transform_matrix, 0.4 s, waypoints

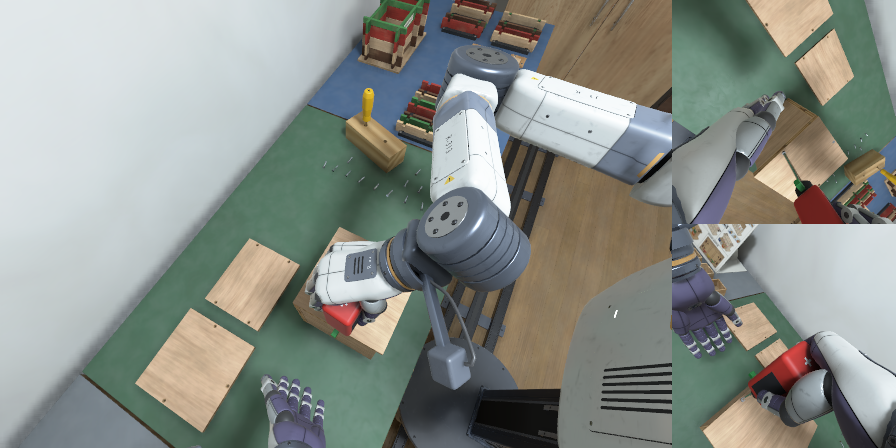R 429 83 328, 1 5 -100, 92 40 2, 32, tips 30 24 123, 18 74 125, 3 67 124, -13 66 122, -27 68 110. L 444 159 268, 15 -95 -26, -28 -29 91, 31, tips 56 -103 74, 27 -145 95, 4 -154 102, -18 -145 97, -40 -123 85. Base. Camera 376 175 773, 26 -40 -88, -87 -49 -3
right matrix: -0.397 0.918 0.006 0.429 0.917 0.396 0.045 0.083 0.039 0.023 -0.999 0.328; gripper: 0.032; thumb: 0.030 0.024 0.123; index: 0.018 0.074 0.125; middle: 0.003 0.067 0.124; ring: -0.013 0.066 0.122; little: -0.027 0.068 0.110
left matrix: 0.949 -0.280 0.147 0.444 0.061 -0.294 -0.954 0.159 0.310 0.914 -0.262 0.268; gripper: 0.031; thumb: 0.056 -0.103 0.074; index: 0.027 -0.145 0.095; middle: 0.004 -0.154 0.102; ring: -0.018 -0.145 0.097; little: -0.040 -0.123 0.085
base: 0.000 0.000 0.000

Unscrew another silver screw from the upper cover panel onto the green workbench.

right matrix: -0.405 0.914 -0.004 0.430 0.914 0.404 0.033 0.082 0.032 0.009 -0.999 0.317; gripper: 0.017; thumb: 0.023 0.061 0.108; index: 0.020 0.048 0.118; middle: 0.004 0.060 0.122
left matrix: 0.949 -0.278 0.146 0.446 0.061 -0.294 -0.954 0.159 0.308 0.915 -0.262 0.268; thumb: 0.056 -0.103 0.075; index: 0.027 -0.144 0.097; middle: 0.004 -0.153 0.103; little: -0.040 -0.124 0.084
base: 0.000 0.000 0.001
